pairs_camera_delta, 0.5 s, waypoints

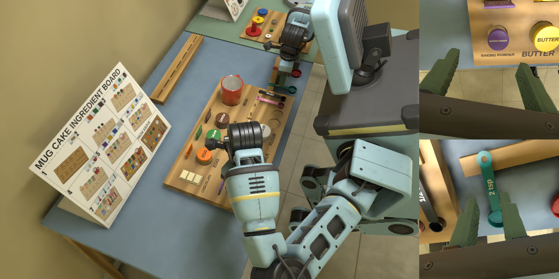R 285 -231 1257, 1 58 81, 31 -77 55, 26. L 80 116 894, 1 58 81, 61 -64 45, 70. Base. Camera 941, -1 -58 -81

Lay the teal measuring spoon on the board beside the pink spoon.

R: position x=+3 y=+6 z=+14 rotation rx=+0.1 ry=-0.1 rz=-0.3 | L: position x=+0 y=+0 z=+0 | base forward=+0 left=+0 turn_left=+0.0
